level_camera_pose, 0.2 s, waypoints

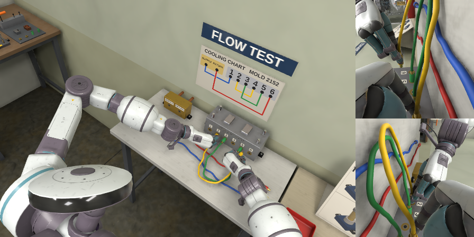R 353 1002 694, 50 48 72, -79 -9 61, 2, tips 21 42 154, 24 73 156, 9 56 78. L 255 1033 828, 63 48 62, -75 18 63, 0, tips 22 -44 153, 24 -74 156, 9 -56 78. Base. Camera 1080, 5 74 67, 100 -7 0
R588751423550548572421491561002t500500500i500500500m500500500 L564758457563548562425518563000t500500500i500500500m500500500 B500500500

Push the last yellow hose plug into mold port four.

R588751424550548572421491561000t501512497i502489497 L566759459563547562424518563000t505461482i508539481
